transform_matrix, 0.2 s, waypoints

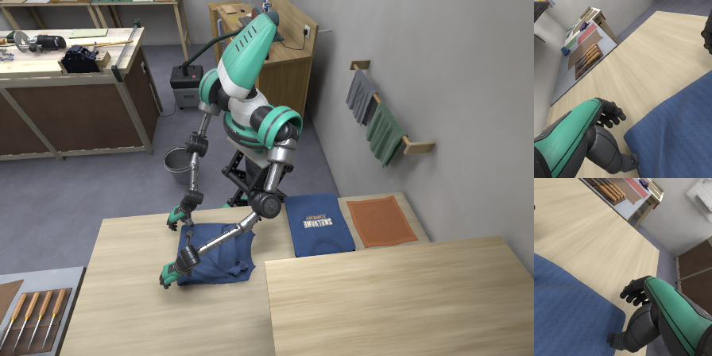R 494 59 52, -8 6 -100, 78 -61 -10, 61, tips 15 9 124, 21 85 125, 4 85 125, -13 86 122, -27 88 109. L 628 245 58, -7 6 -100, -79 60 9, 62, tips 15 -9 124, 21 -85 126, 4 -85 125, -13 -86 122, -28 -88 109. Base. Camera 647 741 1126, -46 -45 -77, -72 69 2
right matrix: 0.615 0.784 -0.080 0.494 0.788 -0.613 0.056 0.059 -0.005 -0.098 -0.995 0.052; gripper: 0.061; thumb: 0.015 0.009 0.124; index: 0.021 0.085 0.125; middle: 0.004 0.085 0.125; ring: -0.013 0.086 0.122; little: -0.027 0.088 0.109
left matrix: -0.607 -0.792 -0.072 0.628 -0.795 0.604 0.059 0.245 -0.003 0.093 -0.996 0.058; gripper: 0.062; thumb: 0.015 -0.009 0.124; index: 0.021 -0.085 0.126; middle: 0.004 -0.085 0.125; ring: -0.013 -0.086 0.122; little: -0.028 -0.088 0.109
base: 0.000 0.000 0.000

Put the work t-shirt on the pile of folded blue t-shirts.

right matrix: 0.614 0.785 -0.082 0.490 0.789 -0.612 0.055 0.057 -0.007 -0.098 -0.995 0.034; gripper: 0.062; index: 0.021 0.084 0.125; middle: 0.004 0.084 0.125
left matrix: -0.608 -0.790 -0.072 0.627 -0.794 0.605 0.059 0.244 -0.003 0.093 -0.996 0.040; ring: -0.013 -0.085 0.122
